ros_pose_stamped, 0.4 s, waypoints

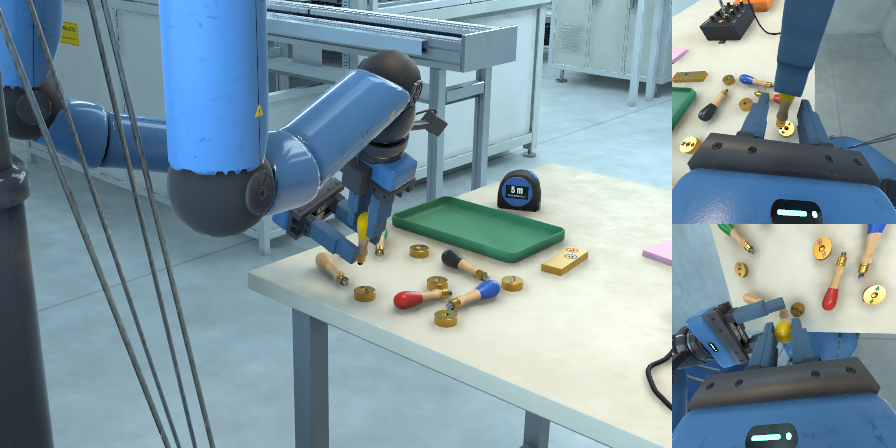R 389 -16 921, 15 38 -91, 22 -91 -34, 23. L 393 4 882, 31 -86 -40, -94 -22 -25, 41. Camera -339 -978 1352, 54 77 -34, 82 -58 -1
right_pose: {position: {x: 0.3887, y: -0.0164, z: 0.9206}, orientation: {x: -0.974, y: -0.093, z: -0.095, w: 0.186}}
right_gripper: {position: 0.0229}
left_pose: {position: {x: 0.3934, y: 0.0040, z: 0.8822}, orientation: {x: 0.613, y: -0.571, z: 0.485, w: 0.250}}
left_gripper: {position: 0.0413}

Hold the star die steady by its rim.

right_pose: {position: {x: 0.3909, y: -0.0103, z: 0.9184}, orientation: {x: -0.984, y: -0.141, z: -0.050, w: 0.093}}
right_gripper: {position: 0.0003}
left_pose: {position: {x: 0.3947, y: 0.0014, z: 0.8552}, orientation: {x: 0.662, y: -0.512, z: 0.463, w: 0.290}}
